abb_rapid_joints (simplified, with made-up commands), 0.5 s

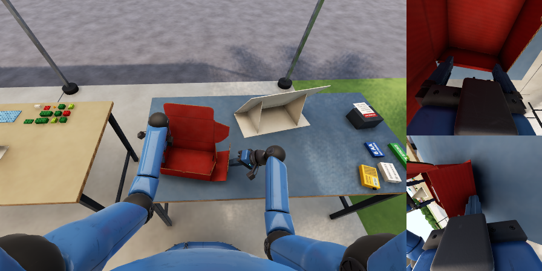R joints 10 5 90 43 -88 3, 507 -137 852, 22 65 -73, -12 -72 -68, 0. L joints -5 21 82 -4 -103 -94, 562 185 872, 1 7 -100, -99 15 0, 94. Torso joints 717. Base. Head 0 54. Camera 100 -1 1634, 59 0 -81, 0 -100 0
T_ROB_R: MoveAbsJ [9.8,4.6,90.4,42.7,-87.6,3.2], v10, fine, tool0;
T_ROB_R: g_MoveTo 0.0;
T_ROB_L: MoveAbsJ [-5.4,21.2,82.0,-3.9,-103.0,-94.1], v10, fine, tool0;
T_ROB_L: g_MoveTo 93.7;
Set_torso [717.3];
Set_base [0.0,0.0,0.0];
Set_head [-0.1,54.0];

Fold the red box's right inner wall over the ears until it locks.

T_ROB_R: MoveAbsJ [-6.9,8.4,98.1,22.4,-92.1,21.5], v200, fine, tool0;
T_ROB_L: MoveAbsJ [-5.2,21.1,80.1,-2.9,-101.5,-93.8], v20, fine, tool0;
T_ROB_L: g_MoveTo 94.0;
Set_base [0.0,-0.1,0.0];
Set_head [0.0,54.0];
